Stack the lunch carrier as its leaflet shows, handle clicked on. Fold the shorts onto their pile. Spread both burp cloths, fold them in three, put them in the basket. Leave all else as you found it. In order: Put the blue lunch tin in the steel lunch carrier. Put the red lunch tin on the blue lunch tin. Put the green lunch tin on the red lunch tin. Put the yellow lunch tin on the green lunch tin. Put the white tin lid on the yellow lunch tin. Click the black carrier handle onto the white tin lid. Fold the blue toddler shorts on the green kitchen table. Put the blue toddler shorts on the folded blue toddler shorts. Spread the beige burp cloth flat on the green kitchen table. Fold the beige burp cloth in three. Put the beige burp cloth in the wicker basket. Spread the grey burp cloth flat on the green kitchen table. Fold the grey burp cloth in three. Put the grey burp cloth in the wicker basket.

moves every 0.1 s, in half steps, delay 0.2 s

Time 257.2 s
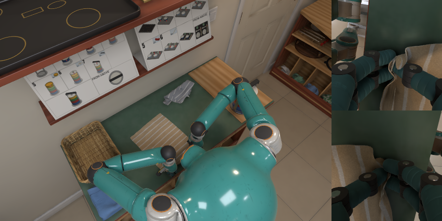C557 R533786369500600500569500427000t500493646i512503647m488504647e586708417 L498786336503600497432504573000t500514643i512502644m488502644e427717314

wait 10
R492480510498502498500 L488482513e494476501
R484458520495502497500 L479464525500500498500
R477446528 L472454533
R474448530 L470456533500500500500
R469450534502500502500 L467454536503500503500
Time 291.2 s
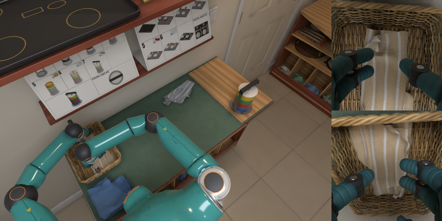C557 R408755345484595525419502442029t500477645i512523646m488523646e487689360 L384756372477591535581498558030t500524645i512477647m488477646e375686282

R578482548503500503500e584480547 L522492471
R581482550503500503500e587478542 L525492464498500498500
R577488553 L526492461496500499500
R572494558502500502500 L526490461
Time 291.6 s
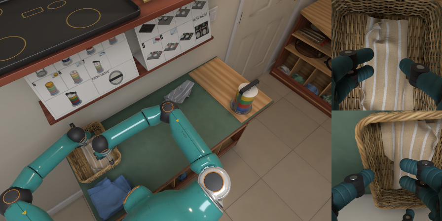C557 R424751355481594527419500442029t500477645i512523646m488523646e505685371 L389754366477591535581498558030t500524645i512477647m488477646e373682279

R568496567 L525490464498500498500
R567500569 L523492466498500498500
R565504570502500500500 L524492468
R565504570502500502500e581492507 L522492469498500500500
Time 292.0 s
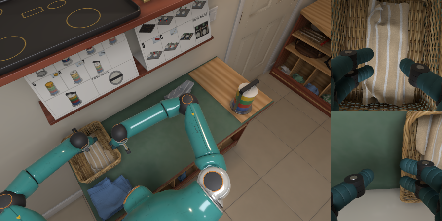C557 R440750368479594529419500442029t500477645i512523646m488523646e524685376 L395752357478592533581499558030t500524645i512477647m488477646e371680275

R561504564 L519494473
R553502556 L514496479498500498500
R543502546502500500500 L512496481498500498500
R530500534 L511496483
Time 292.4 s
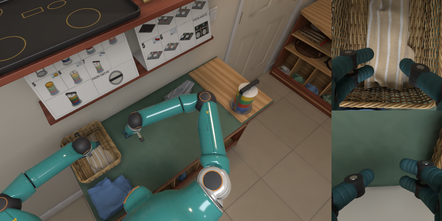C557 R454751383478593529419500441029t500476645i512523646m488523646e541684377 L399750351478592532581500558030t500524645i512477647m488477646e370678273

R516502517 L508498490
R505500505
L500500500
hold
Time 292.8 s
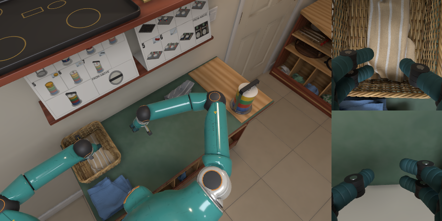C557 R460751389478593530419500441029t500476645i512523646m488523646e545684376 L401750348478592531581500558030t500524645i512477647m488477646e370677273

hold
B500498500
B500494500
B500490500
B501486500
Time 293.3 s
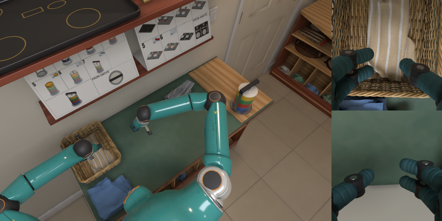C557 R460751389479593530419501441029t500477645i512523646m488523646e546684377 L401750348478593531581500558030t500524645i512477647m488477646e371677273

B501483500
B501479500
B500476500
B501473500
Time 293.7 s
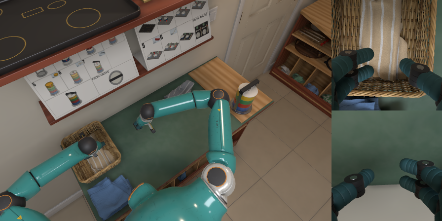C557 R465751393479593530419500441029t500476645i512523646m488523646e552684381 L407750352478593531581500558030t500524645i512477647m488477646e377677277

B501470500
B501468500
B501466500
B501464500
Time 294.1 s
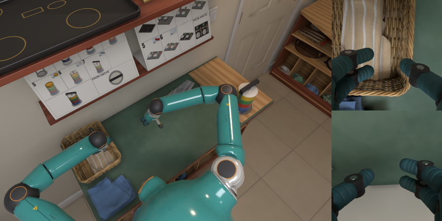C557 R475751400479593530419500441029t500477645i512523646m488523646e563684389 L417750359478593531581500558030t500524645i512477647m488477646e387677285

B501463501
B501462501
B501462500
B501462500
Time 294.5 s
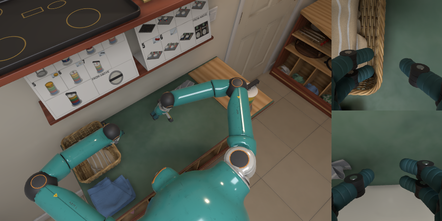C557 R488751409478593530419500441029t500476645i512523646m488523646e576684398 L430750368478593531581500558030t500524645i512477647m488477646e401677294

B501463500
B502464500
B502465500
B501466500
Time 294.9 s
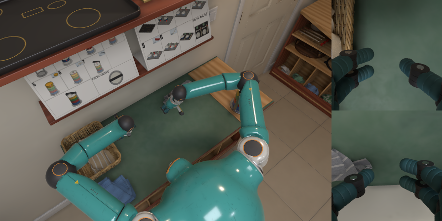C557 R502751419478593530419500441029t500476645i512523646m488523646e589684407 L443750378478593531581500558030t500524645i512477647m488477646e414677303

B501468500
B501471500
B501474500
B500477500
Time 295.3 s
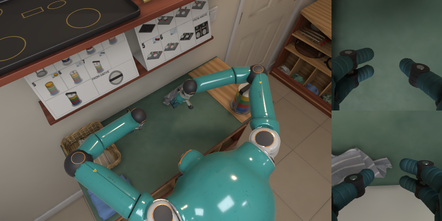C557 R514751427478593530419500441029t500476645i512523646m488523646e601684416 L455750387478593531581500558030t500524645i512477647m488477646e425677312

B500480500
B500484500
B501487500
B501491500
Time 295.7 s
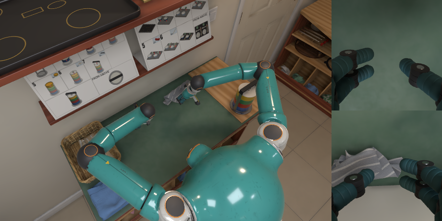C557 R522751433478593530419500441029t500476645i512523646m488523646e608684421 L463750392478593531581500558030t500524645i512477647m488477646e433677317

B500495500
hold
hold
hold
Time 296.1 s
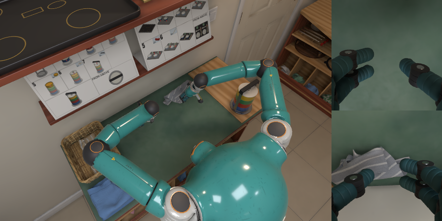C557 R524751435478593530419500441029t500476645i512523646m488523646e610684422 L466750394478593531581500558030t500524645i512477647m488477646e435677318

hold
hold
hold
R500500500
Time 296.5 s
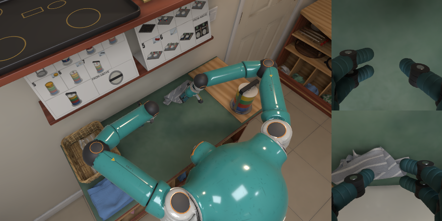C557 R524751435479593530419500441029t500476645i512523646m488523646e610684422 L466750394478593531581500558030t500524645i512477647m488477646e435677318

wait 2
R500500500 B500499500
B500494500
B501487500
B502480500
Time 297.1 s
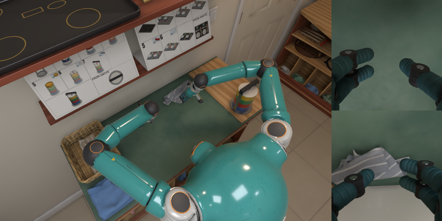C557 R525751435479593530419501441029t500477645i512523646m488523646e611684423 L466750394478593531581500558030t500524645i512477647m488477646e436677319

B502475500
B502471500
B502468500
B502467500
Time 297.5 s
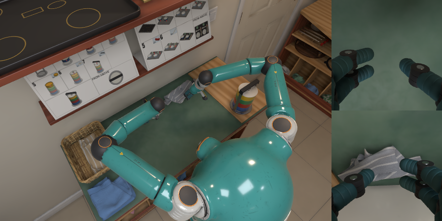C557 R533751442479593530419500441029t500476645i512523646m488523646e619684429 L475750401478593531581500558030t500524645i512477647m488477646e444677325

B502467500
B502470500
B502474500
B502479500
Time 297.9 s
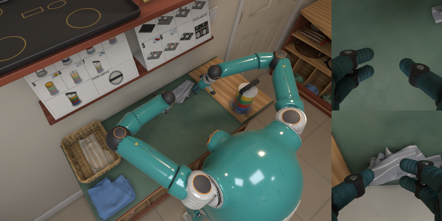C557 R545751450478593530419500441029t500476645i512523646m488523646e630684438 L486750410478593531581500558030t500524645i512477647m488477646e455677334

B501485500
B500492500
hold
hold
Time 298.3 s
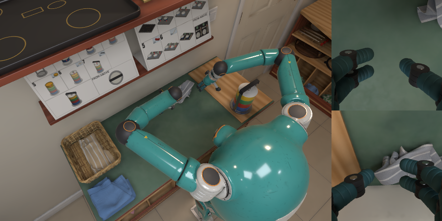C557 R551751455478593530419500441029t500476645i512523646m488523646e636684442 L492750414478593531581500558030t500524645i512477647m488477646e461677338

hold
hold
hold
hold
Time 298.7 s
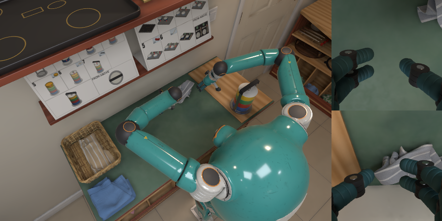C557 R550751454479593530419500441029t500476645i512523646m488523646e636684442 L491750414478593531581500558030t500524645i512477647m488477646e461677338

hold
L502514520498498498500
L508526543497494497500
L510536555495492497500
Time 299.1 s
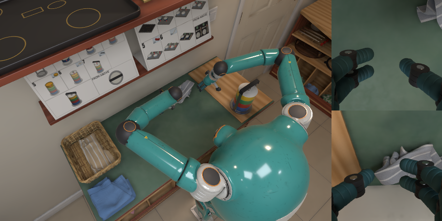C557 R550751454478593530419500441029t500477645i512523646m488523646e636684442 L492751415478593530581500559030t500524645i512477647m488477646e462678340

L511538561495492497500
L511538561495492497500
L511538559497492497500
L511540561497492495500
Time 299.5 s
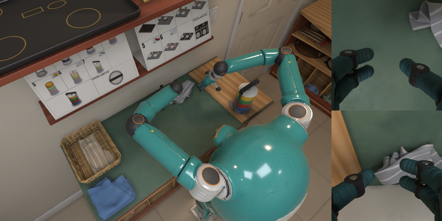C557 R550751454479593530419500441029t500477645i512523646m488523646e636684442 L494759428479594525577500564030t500524645i512477647m488477646e469685351

L511540559495490495500
L511542557495490495500
L510544553494490493500
L508538543494490493500
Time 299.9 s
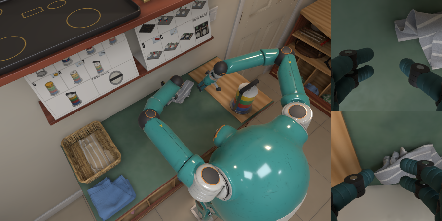C557 R550751454479593530419500441029t500477645i512523646m488523646e636684442 L497768441481596520572500569030t500524645i512477647m488477646e481693362

L505528532495492497500
L502516518498496498500
hold
hold
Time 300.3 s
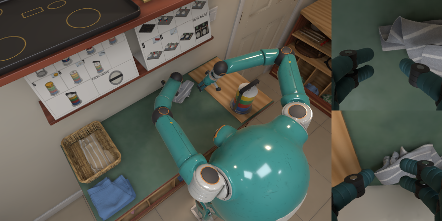C557 R550751454479593530419500441029t500476645i512523646m488523646e636684442 L498774448484598515569500573030t500524645i512477647m488477646e492700368

hold
hold
hold
L491514498495490505500
L482528494490478508500
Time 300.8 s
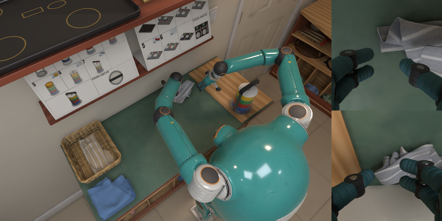C557 R550751454478593530419500441029t500476645i512523646m488523646e636684442 L498774448484597515569500573030t500524645i512477647m488477646e492700368

L482534492488476509500
L482530494488478509500
L487526497492484508500
L493520497495490505500
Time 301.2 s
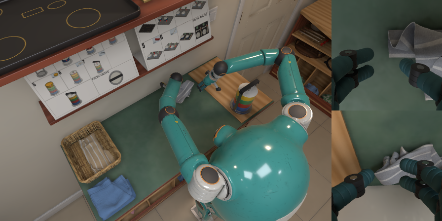C557 R550751454479593530419500441029t500477645i512523646m488523646e636684442 L494780447477597505557509581030t500524645i512477647m488477646e503705372

L496516499
L498514500
L500514502
L500512502
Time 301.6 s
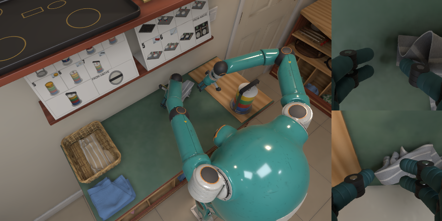C557 R550751454479593530419500441029t500477645i512523646m488523646e636684442 L493784446474597500552514585030t500524645i512477647m488477646e511709374

L500508500
hold
hold
Lt500500501
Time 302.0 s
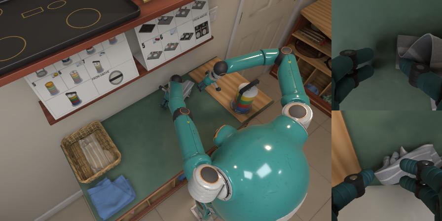C557 R550751454478593530419500441029t500476645i512523646m488523646e636684442 L493786447474596501552513585029t500524645i512477647m488477646e513710374

L500502500
L507502496
L515502486
L520502479
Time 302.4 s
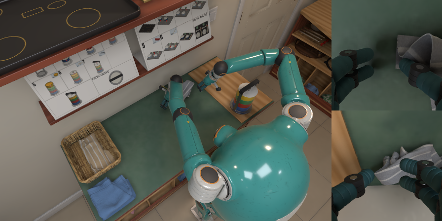C557 R550751454478593530419500441029t500476645i512523646m488523646e636684442 L493786446474596501552513585029t500523646i512477647m488477646e512710374

L522502477
L522502479t500501500
L522500479
L522500479
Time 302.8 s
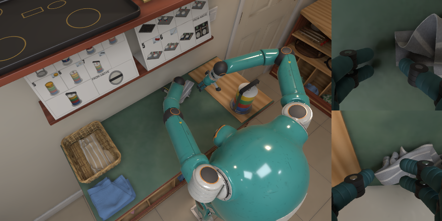C557 R550751454478593530419500441029t500476645i512523646m488523646e636684442 L497786442473596501552513585029t500523646i512477647m488477646e501707371

L518500482t500501500
L512500489
hold
hold
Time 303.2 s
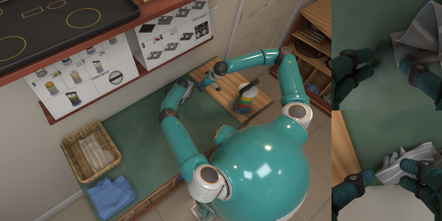C557 R550751454479593530419500441029t500476645i512523646m488523646e636684442 L501786438474596501552513585030t500524646i512477647m488477646e497705370

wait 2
L501500494500496498500
L501500485497492495500
L498500480494490493500
L497500476494488491500
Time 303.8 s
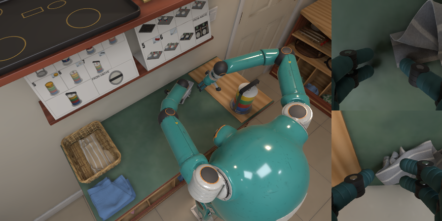C557 R550751454478593530419500441029t500476645i512523646m488523646e636684442 L501786437475597500550513586030t500524646i512477647m488477646e496705369

L498500472495484489500
L497500470495482489500
L497502470494482489500t500499500
L498500472494484489500
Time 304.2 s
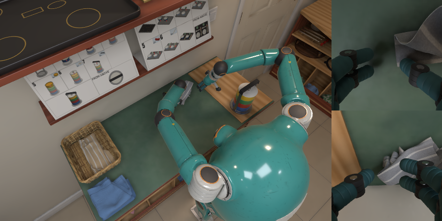C557 R550751454478593530419500441029t500476645i512523646m488523646e636684442 L501786432482598494542513590030t500524646i512477647m488477646e490705367

L499500476495486489500
L498500480498488490500
L500500484499492494500
L500500490497496497500
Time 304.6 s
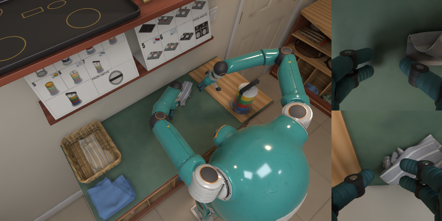C557 R550751454478593530419500441029t500476645i512523646m488523646e636684442 L501786426491599489532514594029t500524646i512477647m488477646e485706364

hold
L500500498500498498500
hold
hold
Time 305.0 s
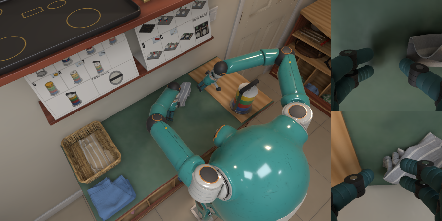C557 R550751454478593530419500441029t500476645i512523646m488523646e636684442 L501786424494599487530514594029t500523646i512477647m488477646e484706363

hold
hold
R498504502
R490518508495500495500
R481534515488500492500
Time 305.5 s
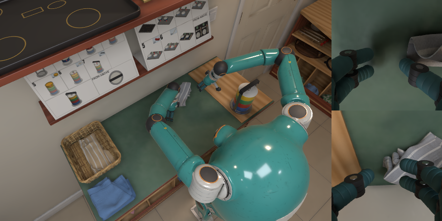C557 R550751454478593530419500441029t500476645i512523646m488523646e636684442 L501786424495599487529514595029t500523646i512477647m488477646e484706363

R476544520486500491500
R474548522486500491500
R474548520485500489500
R474546520485500489500
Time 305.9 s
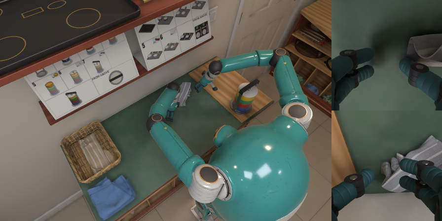C557 R546759458484596522419500441029t500476645i512523646m488523646e627689443 L501786424495599487529514595029t500523646i512477647m488477646e484706363

R477540517488500492500
R483532514490500494500
R490518508
R497506503
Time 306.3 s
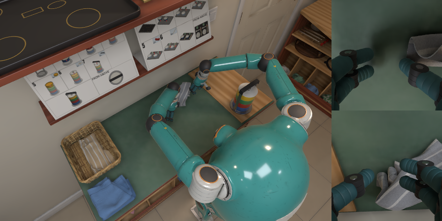C557 R541768462491599512419500441029t500477645i512523646m488523646e617695442 L501786424495599487529514595029t500523646i512477647m488477646e484706363

hold
hold
R498502500500486498500 L501496504504498499500
R495502503500472498500 L500492508507494496500t500492498i500506499m500506499
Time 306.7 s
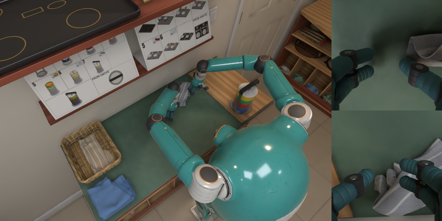C557 R540770462492599511419500441029t500476645i512523646m488523646e616696442 L501786424495599487529514595029t500523646i512477647m488477646e484706363

R495500503498466498500 L500488508507492494500t500498500i500502500m500502500
R494500501498466498500 L501488506507492494500t500489497i500509498m500509498
R495500503500466498500 L502490508507494496500t500502501i500499501m500499501
R495502503500466498500 L500494510507494496500t500503501
